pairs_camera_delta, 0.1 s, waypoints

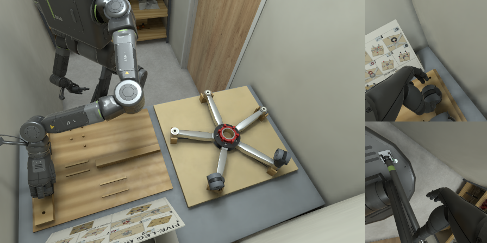R -677 -212 1588, 70 4 71, -71 12 70, 96, tips 15 -12 123, 21 106 124, 4 106 125, -12 107 122, -28 104 102. L -502 219 807, -34 57 75, -31 -82 48, 56, tips 15 -11 124, 24 -82 125, 7 -83 125, -10 -40 66, -22 -39 60. Base. Camera 1776, 11 -54 -84

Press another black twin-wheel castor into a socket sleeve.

R: position x=+0 y=+0 z=+0 thumb thumb_x=+0 thumb_y=+0 thumb_z=+0 index index_x=+0 index_y=+0 index_z=+0 middle middle_x=+0 middle_y=+0 middle_z=+0 ring ring_x=+0 ring_y=+0 ring_z=+0 little little_x=+0 little_y=+0 little_z=+0 | L: position x=-3 y=+17 z=+26 rotation rx=-0.2 ry=+0.1 rz=-1.1 grip=+1 thumb thumb_x=+0 thumb_y=+0 thumb_z=+0 index index_x=+0 index_y=+0 index_z=+0 middle middle_x=+0 middle_y=+0 middle_z=+0 ring ring_x=+0 ring_y=+0 ring_z=+0 little little_x=+0 little_y=+1 little_z=-1 | base forward=+1 left=-1 turn_left=+0.0
